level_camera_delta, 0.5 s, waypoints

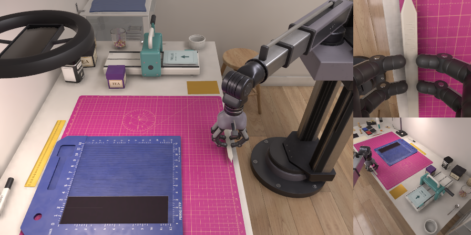R 178 734 712, 0 100 0, -100 0 2, 10, tips 18 -14 130, 18 12 130, -18 13 131, -18 -14 131. Camera 754, 0 65 76, 100 0 0

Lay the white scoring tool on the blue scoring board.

R322494440500498500490t500502499i500494497m500494497r500507497
